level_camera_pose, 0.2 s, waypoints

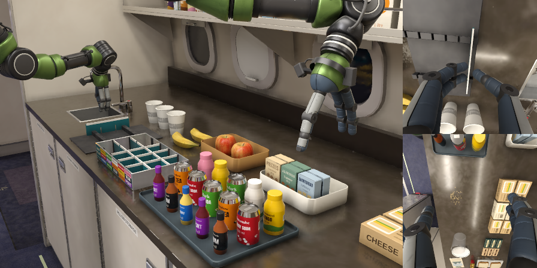R 234 274 787, 0 100 0, 76 0 65, 126, tips 0 -75 146, 12 74 147, -12 74 147. L -404 465 1704, 0 100 0, -53 0 85, 9, tips 0 14 145, 12 -12 147, -12 -13 146. Base. Camera 579, 0 32 95, 100 1 0
R558569447500600500576500565126t500500500i500500500m500500500 L399616676500600500447500585009t500500500i500500500m500500500 B500500500

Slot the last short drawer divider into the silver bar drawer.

R558568447500600500576500565126 L403624678500600500447500585008m500501500
